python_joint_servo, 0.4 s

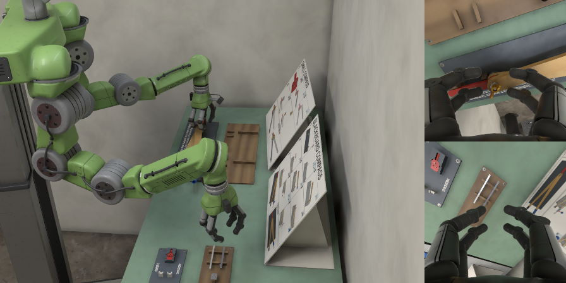R joints 28 -16 77 60 119 157 69, 466 -365 123, 12 7 -99, 94 31 14, 29, tips 18 -23 147, 18 22 147, -18 22 147, -18 -23 147. L joints 22 -5 81 23 43 -123 77, 512 368 46, 0 0 -100, -56 -83 1, 40, tips 18 28 131, 18 -28 130, -18 -28 130, -18 28 131. Torso joints 681. Base. Camera 292 -1435 1035, 12 85 -51, 99 -16 -4
right.servo_j([0.483, -0.279, 1.347, 1.044, 2.085, 2.747, 1.208])
right.gripper.move(0.029)
right.move_thumb(0.018, -0.023, 0.147)
right.move_index(0.018, 0.022, 0.147)
right.move_middle(-0.018, 0.022, 0.147)
right.move_ring(-0.018, -0.023, 0.147)
left.servo_j([0.381, -0.091, 1.420, 0.403, 0.754, -2.155, 1.347])
left.gripper.move(0.040)
left.move_thumb(0.018, 0.028, 0.131)
left.move_index(0.018, -0.028, 0.130)
left.move_middle(-0.018, -0.028, 0.130)
left.move_ring(-0.018, 0.028, 0.131)
torso.move(0.681)
base.move(0.000, 0.000, 0.000)

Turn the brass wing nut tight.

right.servo_j([0.483, -0.280, 1.356, 1.038, 2.081, 2.751, 1.204])
right.move_thumb(0.018, -0.022, 0.146)
right.move_index(0.018, 0.023, 0.147)
right.move_middle(-0.018, 0.023, 0.147)
left.servo_j([0.409, -0.049, 1.475, 0.260, 0.709, -2.078, 2.201])
torso.move(0.680)
